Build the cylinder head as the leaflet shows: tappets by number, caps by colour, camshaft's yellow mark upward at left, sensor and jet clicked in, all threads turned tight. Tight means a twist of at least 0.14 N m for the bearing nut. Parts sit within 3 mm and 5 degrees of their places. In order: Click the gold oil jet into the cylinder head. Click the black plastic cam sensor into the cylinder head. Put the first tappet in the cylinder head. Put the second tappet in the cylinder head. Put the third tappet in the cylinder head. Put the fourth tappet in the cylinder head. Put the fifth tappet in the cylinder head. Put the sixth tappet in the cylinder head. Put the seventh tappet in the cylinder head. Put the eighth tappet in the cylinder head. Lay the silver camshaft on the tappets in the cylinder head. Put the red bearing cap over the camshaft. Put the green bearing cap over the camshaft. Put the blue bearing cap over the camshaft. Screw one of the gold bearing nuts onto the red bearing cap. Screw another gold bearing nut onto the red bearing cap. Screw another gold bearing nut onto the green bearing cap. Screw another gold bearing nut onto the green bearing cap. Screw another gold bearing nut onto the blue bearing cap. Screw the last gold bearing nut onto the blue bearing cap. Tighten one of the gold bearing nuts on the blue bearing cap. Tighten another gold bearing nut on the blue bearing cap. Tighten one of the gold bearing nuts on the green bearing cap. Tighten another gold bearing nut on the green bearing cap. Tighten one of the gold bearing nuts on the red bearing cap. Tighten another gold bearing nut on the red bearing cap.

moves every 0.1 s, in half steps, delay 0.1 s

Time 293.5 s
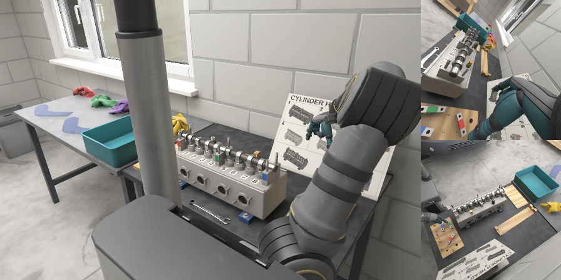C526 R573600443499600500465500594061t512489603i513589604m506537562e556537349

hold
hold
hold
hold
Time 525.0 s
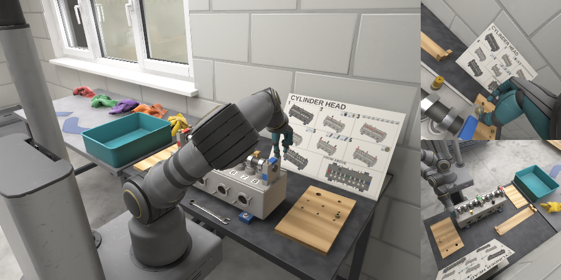C526 R548611454500600500573500568017t511518605i513558606m506537562e504552362

R491500513t505502500
R495500514t505504500
R499500516
R505500514t502506499
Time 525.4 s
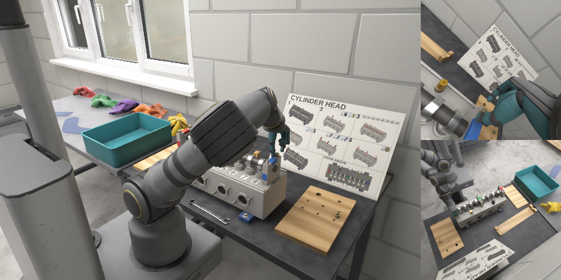C526 R547611456500600500573500568018t515517605i513558606m506537562e504551363

R509500511t500506499
R513500507500498500500t498506499
R516498505t497506499
R516500499t496503499
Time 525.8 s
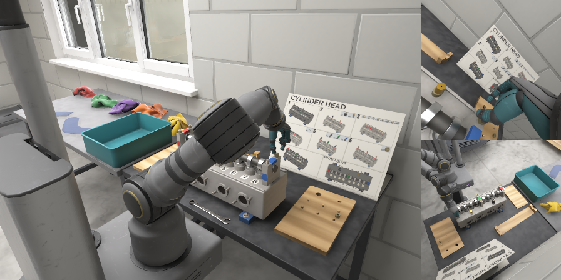C526 R548611458500600500573500569012t518522604i513558606m506537562e505551365

R516500495t494501499
R511500489t493499500
R509500483t491498500
R507500483t489498500
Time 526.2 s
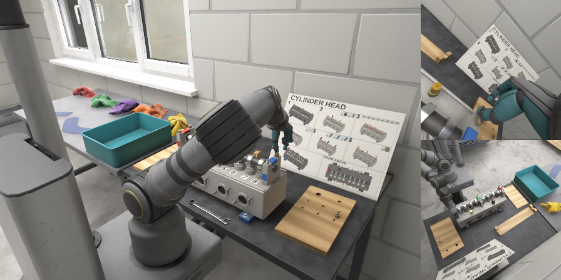C526 R549611458499600500573500569010t520525604i513558606m506537562e505552365

R507500485t487496500
Rt485494501
R500500500t486492501
Rt491490501
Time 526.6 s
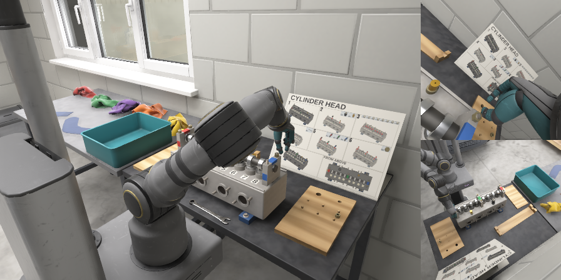C526 R550611456500600500573500568009t510525603i513558606m506537562e505552364

Rt502496501
Rt506497501
Rt508498501
R498494502t509498501
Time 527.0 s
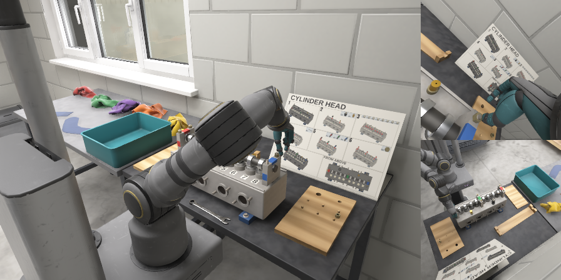C526 R550611456500600500573500569013t505521604i513558606m506537562e505552364

R496484502t510497501
R496476502t510497501
R496470502t510497501
R498476502t506497501
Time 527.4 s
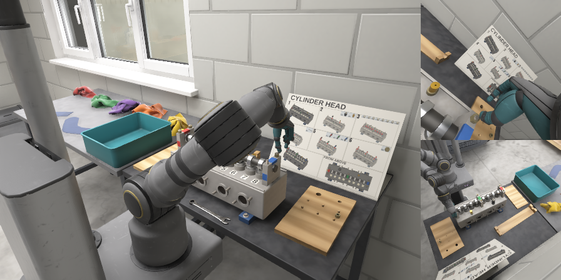C526 R550608457500600500572500569014t513521604i513558606m506537562e505551364

R500486500t499500500
Rt496501500
hold
Rt498501500
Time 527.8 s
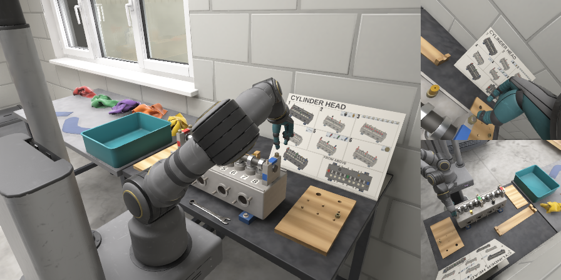C526 R549605457500600500573500569015t513520605i513558606m506537562e504551364

hold
Re490490505
Re471470516
Re454452527
Re445446536
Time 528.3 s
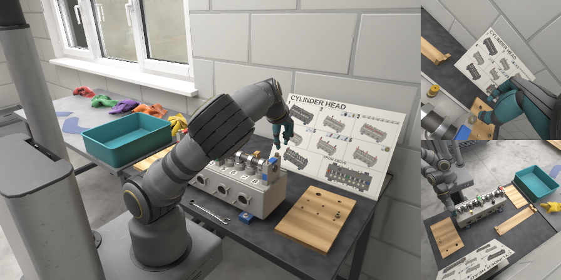C526 R549605457500600500573500569014t513520605i513558606m506537562e500547366

Re445450540
Re447456542
Re451464542
hold
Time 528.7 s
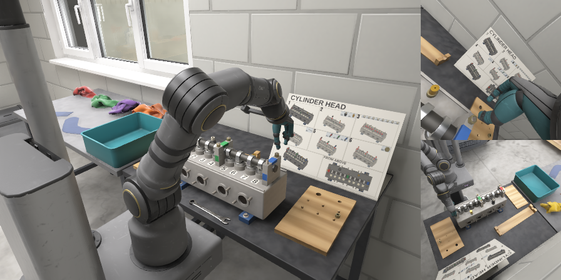C526 R549605457500600500573500569014t513520605i513558606m506537562e493540372

hold
hold
R502486500
R504476500502502500500t500496500i500505500
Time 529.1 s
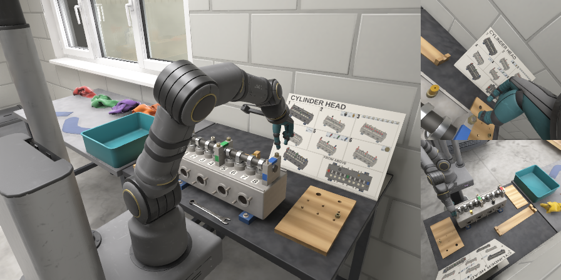C526 R549605457500600500573500569014t513520605i513558606m506537562e489537375

R519484491502512500500
R537508481500524500500
R546530477498534500500
R544538477500540500500
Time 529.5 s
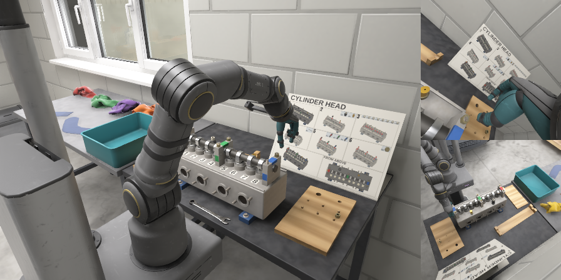C526 R553604455500600501579500562020t513517605i513562606m506537562e488537376

R542542477500544500500
R540542477500546500500
R541542479500544500500
R541542479500544498500
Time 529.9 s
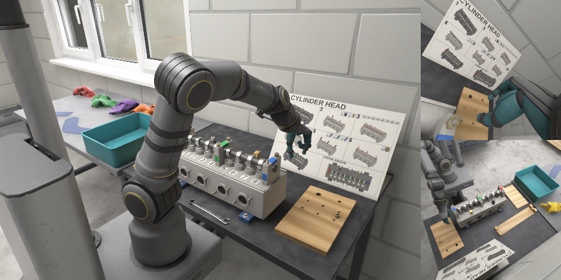C526 R562613450499600501594500535021t513516605i513563606m506537562e489536385

R540544477500544498500
R540544477500544498500e547522513
R540544477500544500500e558532502
R541544479500546500500e564540495
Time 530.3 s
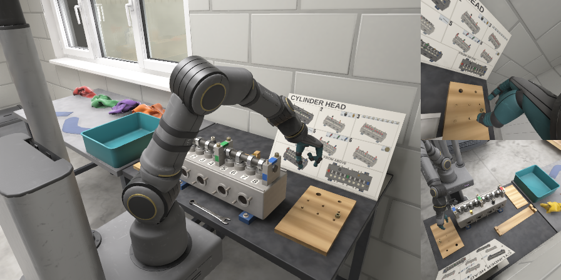C526 R569621446500600501600500508021t513516605i513563606m506537562e496539388

R543542479500546500500e562542499
R541542479500544500500e560544502
R540542477500544500500e557546506
R541544479500544498500e555552506
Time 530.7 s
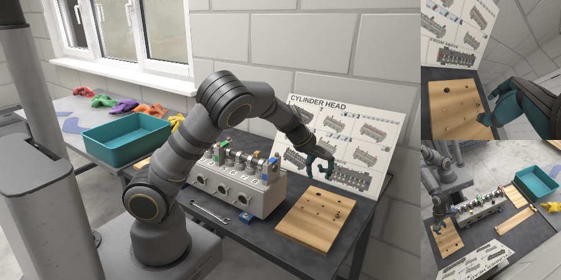C526 R576628442500600501599501483021t513516605i513563606m506537562e505545387

R541544479498544498500e553556508
R541544479500544498500e551560508
R540544477500544500500e547562511
R539546479500542500500e545566511
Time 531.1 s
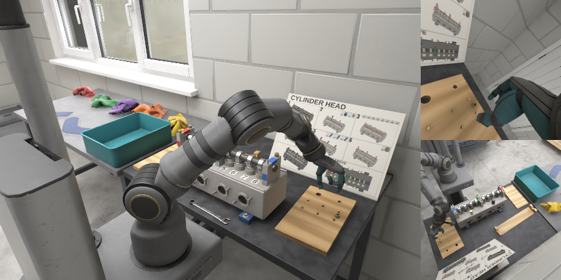C526 R583636438500600501590500457021t513516605i513563606m506537562e515555389

R535552481500536500500e541566511
R527556486500528500500e533558512
R515550491
R506536496
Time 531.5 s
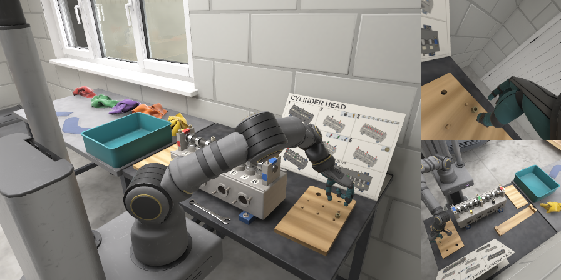C526 R589646435500600501578501437021t513516605i513563606m506537562e523569391

R502520500500500498500
R500512500
hold
hold
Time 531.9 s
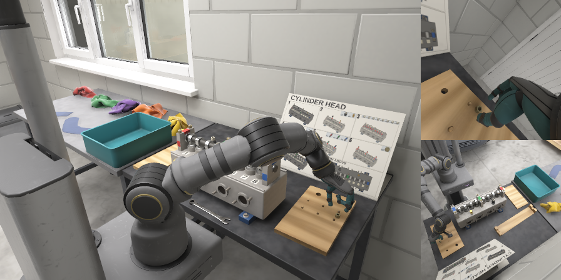C526 R589649435501600501578500437021t513516605i513563606m506537562e524570392

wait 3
R500510498t500507500i500494500
R502522496
R502530496t500507500i500494500
R502530498t500506500i500493500
